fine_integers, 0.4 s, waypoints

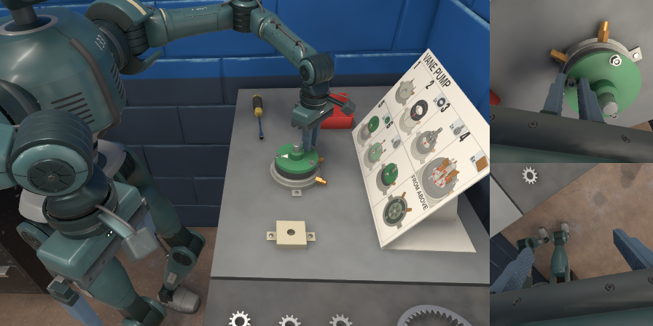R 385 -287 245, 0 0 -100, 0 -100 0, 110. L 510 267 79, 0 -1 -100, -40 -92 1, 19. Base. Camera 639 -440 636, -31 69 -66, 93 37 -6
38513,-28729,24471,-31416,5,-6,11000,51035,26742,7885,30652,-6390,68,1903,0,0,0

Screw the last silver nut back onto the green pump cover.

38514,-28730,24473,-31416,5,-6,11000,51011,26761,7907,30996,-4440,79,1726,0,-3,-1
